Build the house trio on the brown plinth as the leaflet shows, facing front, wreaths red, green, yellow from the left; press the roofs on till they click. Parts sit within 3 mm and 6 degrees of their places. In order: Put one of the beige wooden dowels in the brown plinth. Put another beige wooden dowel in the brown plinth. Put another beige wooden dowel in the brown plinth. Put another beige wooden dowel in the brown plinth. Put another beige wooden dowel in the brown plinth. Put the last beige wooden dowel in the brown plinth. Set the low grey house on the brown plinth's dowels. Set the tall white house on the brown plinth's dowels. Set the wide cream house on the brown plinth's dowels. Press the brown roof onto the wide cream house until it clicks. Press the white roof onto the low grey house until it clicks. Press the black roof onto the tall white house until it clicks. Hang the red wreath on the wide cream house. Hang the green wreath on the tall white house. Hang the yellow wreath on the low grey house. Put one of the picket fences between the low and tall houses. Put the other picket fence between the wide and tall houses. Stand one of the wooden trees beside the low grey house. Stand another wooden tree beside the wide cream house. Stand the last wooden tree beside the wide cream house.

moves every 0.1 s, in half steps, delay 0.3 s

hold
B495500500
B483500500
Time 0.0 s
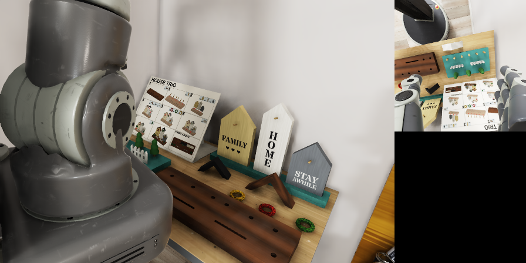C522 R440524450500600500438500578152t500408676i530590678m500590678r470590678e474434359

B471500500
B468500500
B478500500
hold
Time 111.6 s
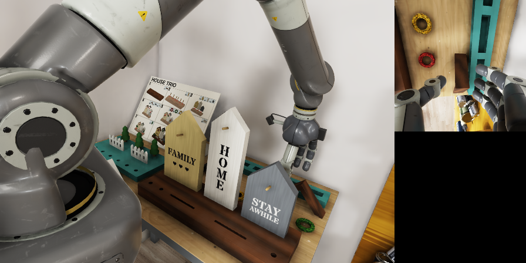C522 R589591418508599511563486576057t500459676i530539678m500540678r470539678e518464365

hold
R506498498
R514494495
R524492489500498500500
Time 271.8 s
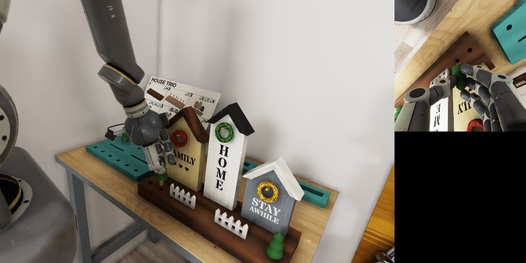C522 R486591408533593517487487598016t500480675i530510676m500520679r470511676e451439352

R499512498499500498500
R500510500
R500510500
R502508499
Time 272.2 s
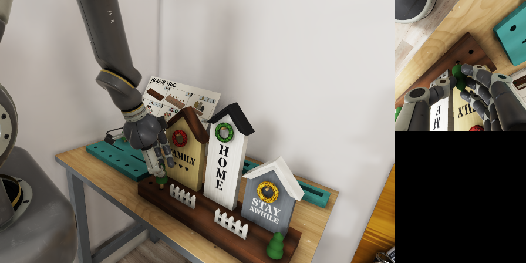C522 R486594408535592516487488598016t500480675i530510676m500520679r470511676e449441355

hold
hold
hold
R500506500t500506498m500488496
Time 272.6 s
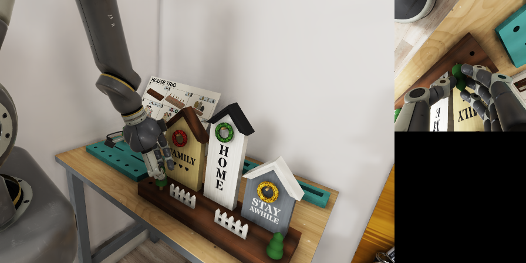C522 R486595408535592516487488598016t500480675i530510676m500520679r470511676e449442357

R500514500
R500516500
R500514500t500505499m500491497
R500508500t500502499m500497499
Rt500499500i500501500m500501500r500501500
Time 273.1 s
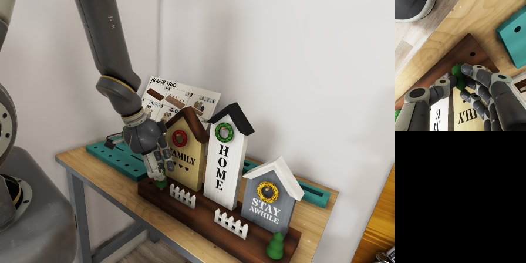C522 R486597408535592516487488598016t500480675i530510676m500519679r470511676e448443359

Rt500498500i500503500m500502500r500503500
Rt500497500i500504500m500503500r500504500
Rt500496500i500505500m500504500r500505500
Rt500492500i500512501m500506499r500511501
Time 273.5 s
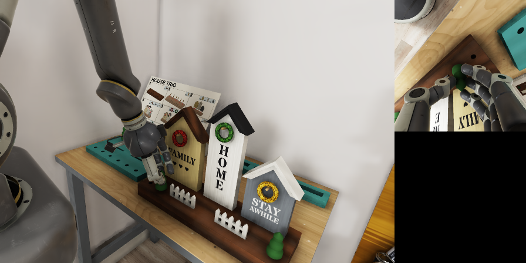C522 R486598408535592516487488598019t500479676i530511676m500521679r470512676e448444360

Rt500494500i500512501m500504499r500510501
Ri500510501r500509501
Ri500505501
Rr500502501
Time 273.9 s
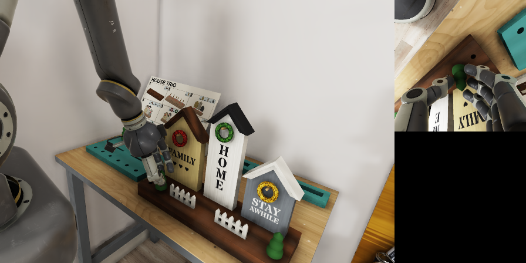C522 R486598408535592516487488598030t500473676i530521677m500526678r470522677e448444360

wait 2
R499490498
R499480498
R498466497
R497456495
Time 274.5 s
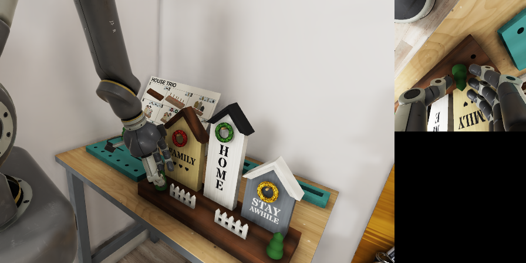C522 R486598408535592516487488598032t500471676i530526678m500527678r470526678e448443359

R495460498
R490470503500502500500
R474480510500504500500
R455486518500504500500
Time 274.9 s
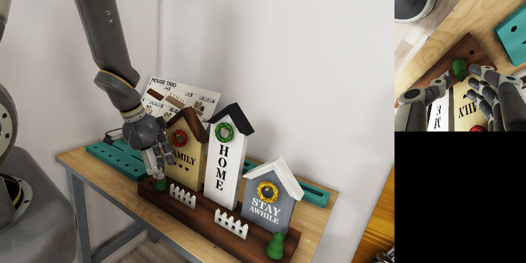C522 R485590407535592516487488598032t500471676i530526678m500527678r470526678e449438351

R436490533500504500500
R425492546500504500500
R423494559500504500500
R425496571500506500500t500499500i500502500m500501500r500501500
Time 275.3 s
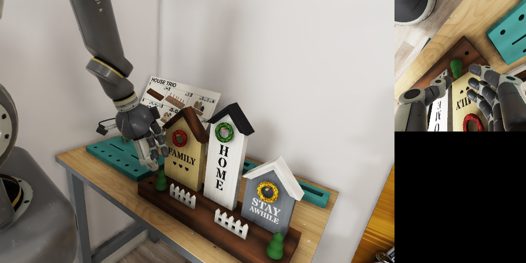C522 R478586410535592516489488599032t500471676i530526678m500527678r470526678e447438349

R436498583500506500500
R448502591499504503500
R459502596499504503500r500501500
R470502599501506502500
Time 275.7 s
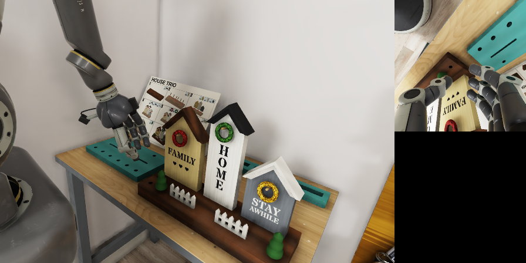C522 R461585424536592514493488599033t500471676i530527678m500527678r470526678e442442358

R476502600501506502500
R479502603501504502500
R480502605503504501500e502556558
R478504601503504501500e500560557
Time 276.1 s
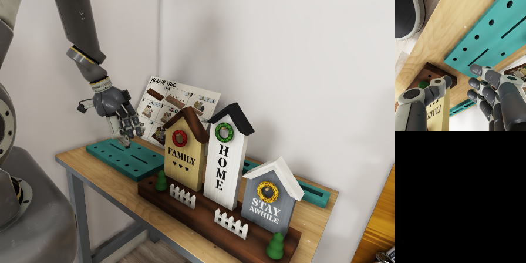C522 R452585445536593511498489599034t500470676i530528678m500528678r470527678e441452371

R476504600503504501500e489566554
R468504600503504501500
R464504596503506501500
R463506589
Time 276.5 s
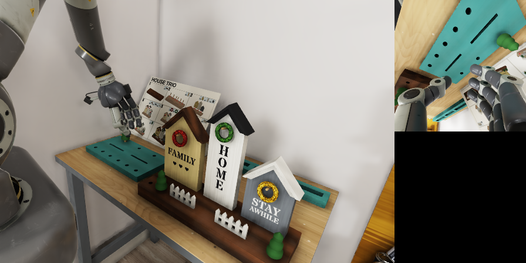C522 R448586468535593510502489599034t500470676i530528678m500528678r470527678e440466384

R465510572504504500500
R468510554504504500500
R478510535
R487510518503502501500
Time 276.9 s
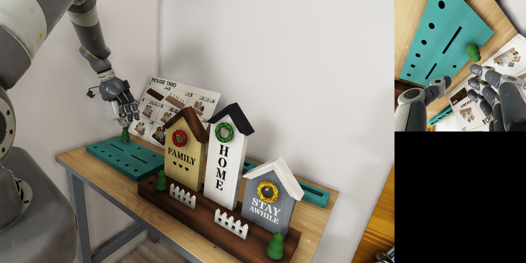C522 R440587488535593509506489599034t500470676i530528678m500528678r470527678e434484395

R495506507
hold
hold
hold
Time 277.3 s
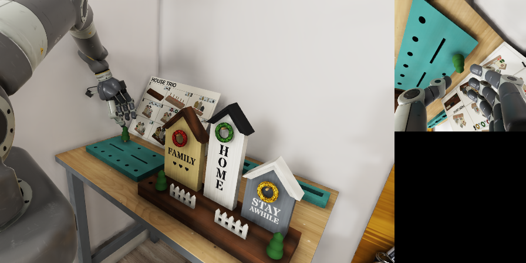C522 R435590495535593509508487599034t500470676i530528678m500528678r470527678e431492398

R500506500
R500514500
R499526498
R500534500
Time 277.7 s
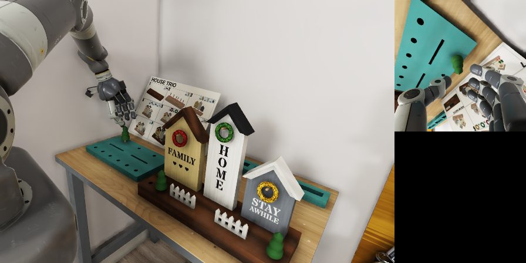C522 R435590495535593510508487599034t500470676i530528678m500528678r470527678e431492398

R500536500
R500532500
R500524500
R500514500
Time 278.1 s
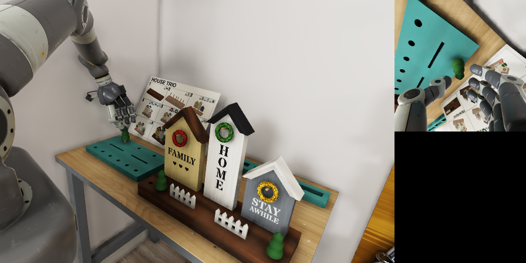C522 R435596495535593510508487599034t500470676i530528678m500528678r470527678e431495399

hold
R500502500
hold
Rt500505500i500495500m500495500r500495500
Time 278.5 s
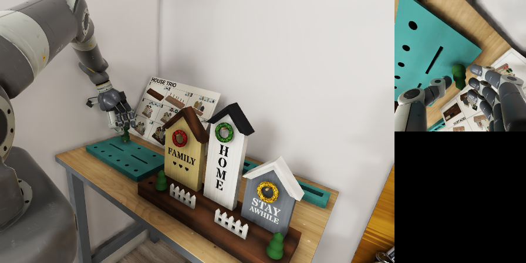C522 R435601495535593510508487599034t500470676i530528678m500528678r470527678e431497400

hold
Rt500505500m500495500r500495500
Rt500505500i500495500m500495500r500495500
Rt500505500i500495500m500495500r500495500
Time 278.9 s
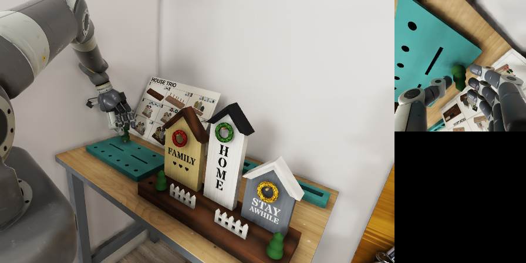C522 R435601495535593510508487599028t500473676i530525678m500525678r470524678e431498400

Rt500505500m500495500r500495500
Rt500500499i500495500m500499500r500494500
Rt500499500i500495500r500495500
Rr500495500
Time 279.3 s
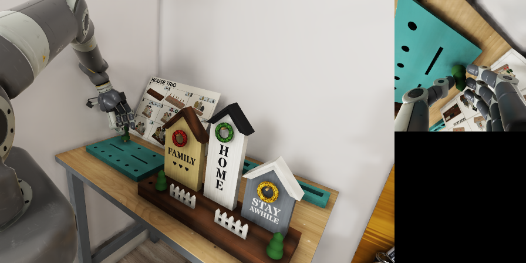C522 R435601495535593510508487599019t500478676i530519678m500520678r470519678e431497400

Rt500501500i500501500m500499500r500499500
Rt500504499i500500499m500497499r500499499
Rt500508497i500498499m500495498r500498498
Rt500510497i500496499m500494498r500496498
Rt500508497m500494498
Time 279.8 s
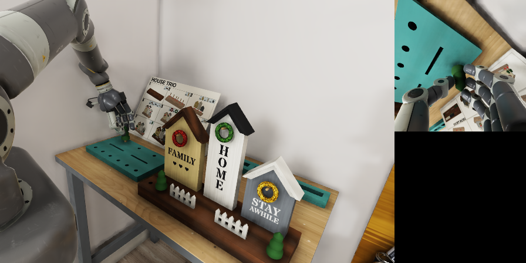C522 R435601495535593510508487599020t500477676i530516678m500520678r470514678e431497400

Rm500493498
Ri500498500m500491498
Rr500499500
Rt500506498m500491497
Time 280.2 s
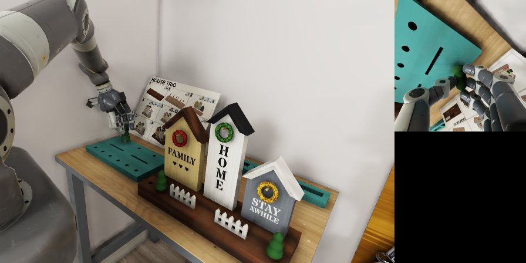C522 R435601495535593510508487599016t500481675i530513677m500521678r470510676e431498400

Rr500499500
R500496500
R501488497
R501478497
R502472499
R507474492499498498500
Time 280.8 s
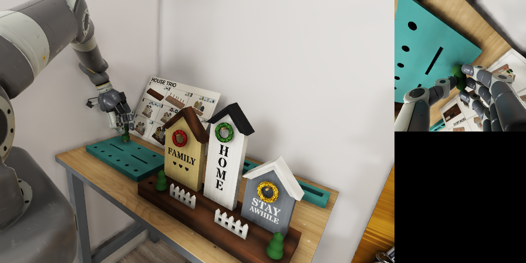C522 R435600495535593510508487599016t500481675i530511677m500520679r470509676e431497399

R516480475499496498500
R525484454500496500500
R535486435500496500500
R538488420498494501500
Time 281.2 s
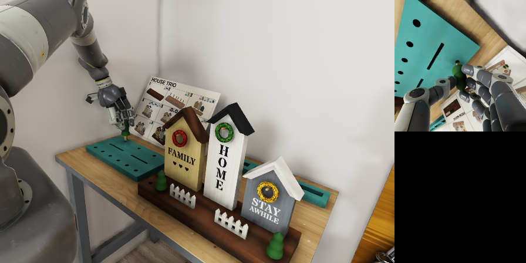C522 R437595493536593510506487599016t500481675i530511677m500520678r470509676e432490397

R536488409498494501500
R535488403497496499500e528420448
R532488400497496499500e524428448
R529490399497494499500e517434445
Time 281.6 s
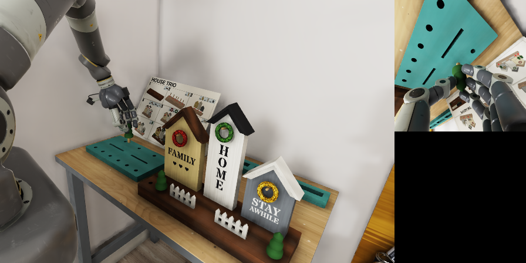C522 R443592479535593512503487599016t500481675i530511677m500520678r470509676e438472388

R527492400497494499500
R532492400497494499500
R537492402498494501500
R542494406500494500500
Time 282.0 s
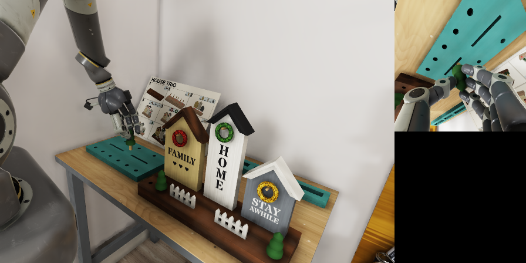C522 R451590454535593513497487599016t500481675i530511677m500520678r470509676e442456376

R550496408500494500500
R558498415498496501500
R562500422498496501500
R560504435498496501500m500490497
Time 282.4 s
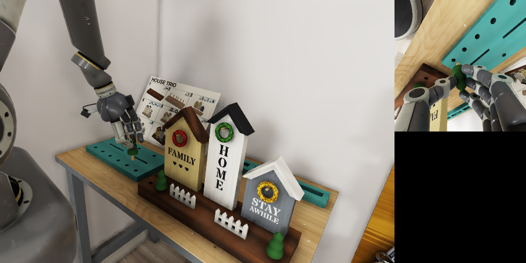C522 R459589435534593515493486599016t500481675i530511677m500520678r470509676e444446363

R551506449498496501500
R540506464499496498500
R524506477499496498500
R510504490
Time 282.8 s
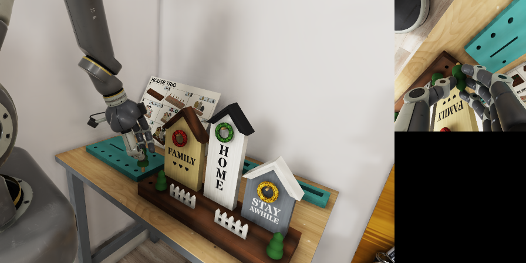C522 R472589420533593516489486598016t500481675i530511677m500520678r470509676e448441355

R505502497
hold
R500500500
hold
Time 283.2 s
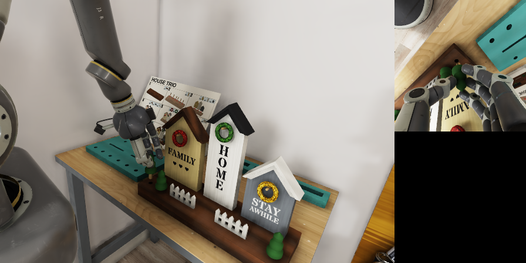C522 R476590415533593517487487598016t500481675i530511677m500520678r470509676e449440354

hold
R499502498
R501504497
R501506497
R501508497
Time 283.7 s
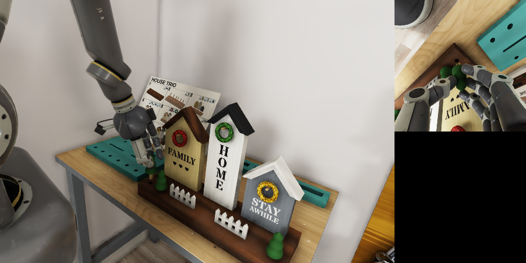C522 R476590415533593517487487598016t500481675i530511677m500520678r470509676e449441354

R499508498
R499510498
R500512500
R500512500
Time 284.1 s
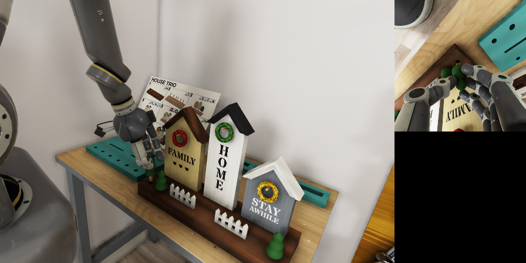C522 R477592415533593517487487598016t500481675i530511677m500520678r470509676e448441356

R500510500
R500506500
hold
R500500500
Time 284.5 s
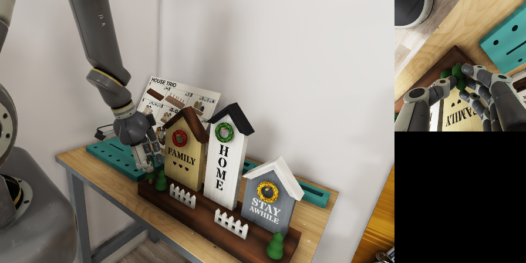C522 R476595415533593517487487598016t500481675i530511677m500520678r470509676e448443358

hold
hold
R502508499
R502514499
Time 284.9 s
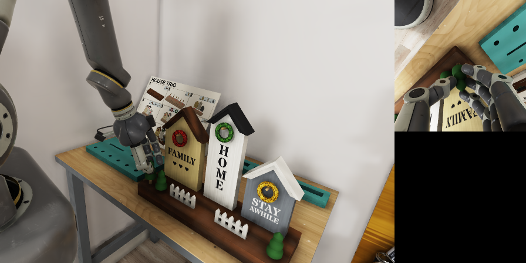C522 R476595415533593517487487598016t500481675i530511677m500520678r470509676e447443358

R500516500
R498514501t500504499m500492497
Rt500501500m500497499
Rt500499500i500501500m500501500r500501500
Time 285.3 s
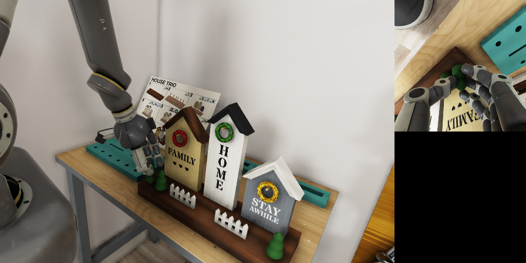C522 R477597415533593517487487598016t500481675i530511677m500520678r470509676e447444361

Rt500498500i500503500m500502500r500503500
Rt500497500i500504500m500503500r500504500
Rt500496500i500505500m500504500r500505500
Rt500492500i500512501m500506500r500513501
Rt500494500i500511501m500504499r500513501
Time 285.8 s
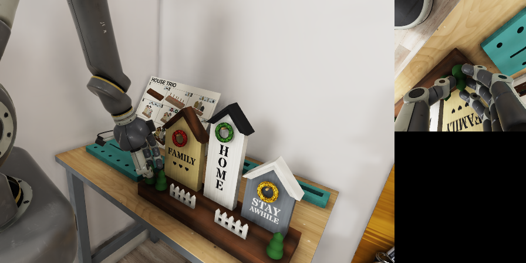C522 R476598415533593517487487598020t500478675i530513677m500522679r470511676e446445362

Ri500509501r500510501
Rr500505501
hold
hold
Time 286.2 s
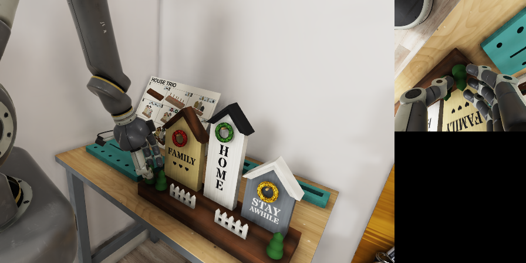C522 R476598415533593517487487598031t500472675i530524678m500527678r470523677e446445362

R499492498m500499500r500501500
R499480498
R500464496
R498454497
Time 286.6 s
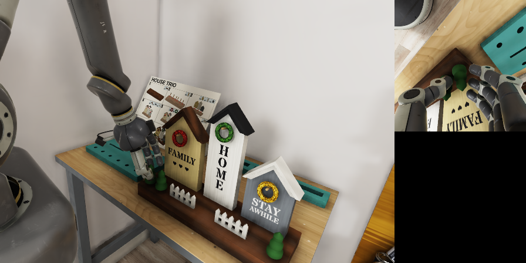C522 R476598415533593517487487598032t500472675i530526678m500527678r470526678e446444361

R491458500
R484472509
R469486522500500500500
R451494536
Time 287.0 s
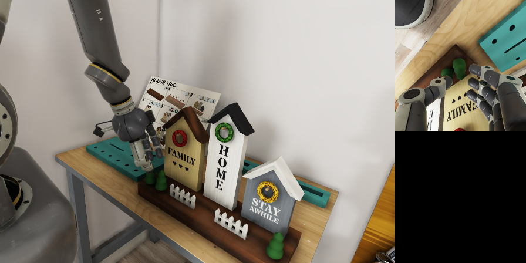C522 R475589414533593517487487598031t500471675i530526678m500526678r470526678e448440353

R434498546
R421500555t500495500i500505500m500505500r500505500
R416502558t500491500i500510500m500509500r500509500
R413504557i500509500
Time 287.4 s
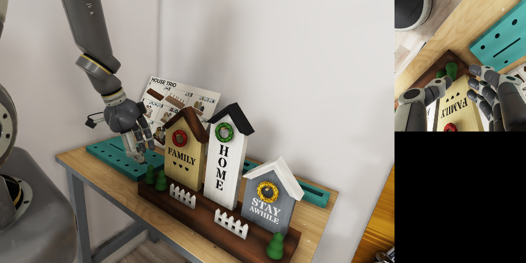C522 R465587421533593517487487598031t500471675i530526678m500526678r470526678e445441355

R409504555
R409502555
R414502555r500501500
R417502553
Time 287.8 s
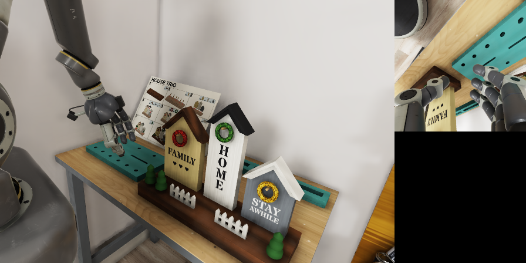C522 R446588434533593517487487598048t500464675i530535678m500534678r470534678e439446363

R430502543
R444500536
R463500523
R478500514
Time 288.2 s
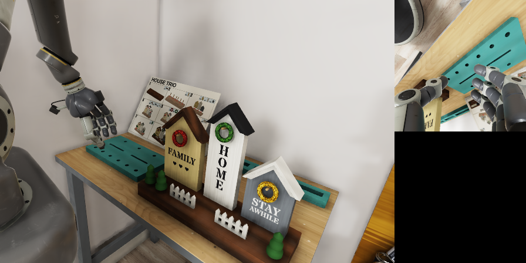C522 R428588445533593516487487598049t500463675i530536678m500535678r470535678e432452371

R492500507
hold
hold
hold
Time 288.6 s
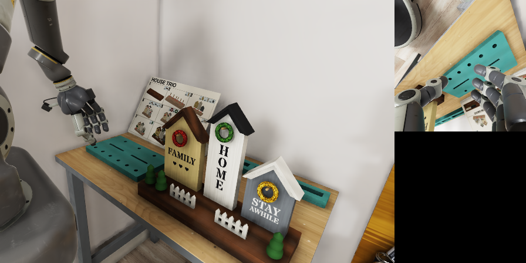C522 R422588449533593517487487598049t500463675i530536678m500535678r470535678e429455373

R500500500
hold
hold
hold
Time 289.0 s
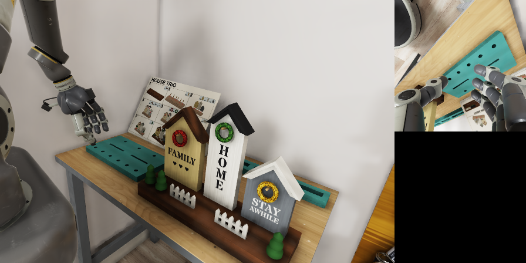C522 R422588449533593517487487598049t500463675i530536678m500535678r470535678e429455373

hold
hold
hold
hold
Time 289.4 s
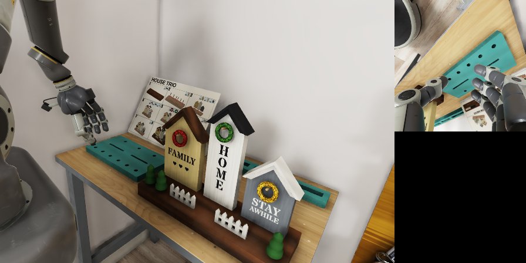C522 R422588449533593517487487598049t500463675i530536678m500535678r470535678e429455373

hold
hold
hold
hold
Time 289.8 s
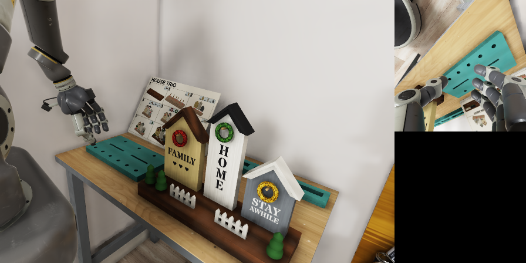C522 R422588449533593517487487598049t500463675i530536678m500535678r470535678e429455373

done
